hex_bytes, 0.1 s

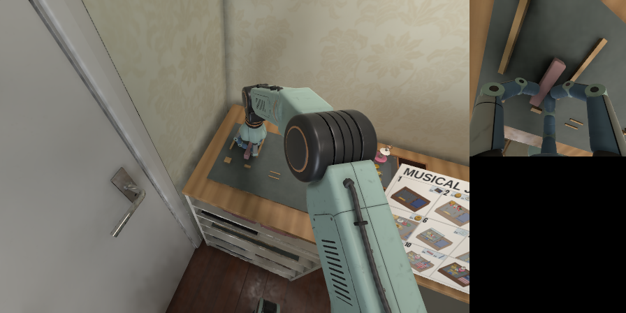R 63 666 502, 0 100 0, 93 0 -36, 14, tips 0 -23 133, 12 7 131, -5 7 132. Base. Camera 699, 0 82 58, 100 0 0

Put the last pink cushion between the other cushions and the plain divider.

80580C78C800800800FFA8008007F47F37F67F180A7F37F8800800800
